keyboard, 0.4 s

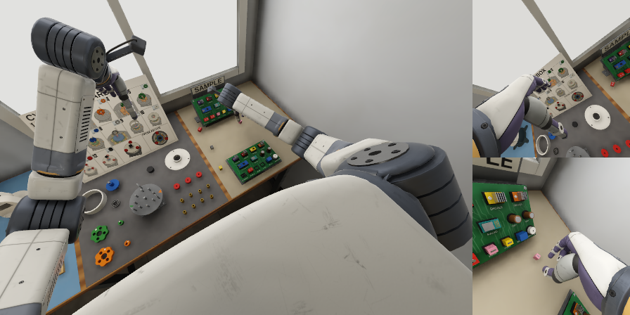R 23 618 597, 0 100 -1, 56 1 83, 10, tips 15 29 125, 15 65 126, 7 43 74, -10 41 66, -21 39 60. L -312 353 397, 0 100 0, 53 0 -85, 96, tips 15 12 123, 21 -106 124, 4 -106 125, -13 -107 122, -28 -104 102. Base. Camera 688, 0 86 52, 100 0 0

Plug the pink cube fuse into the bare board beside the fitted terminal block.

R> a1 f16 w16 e6
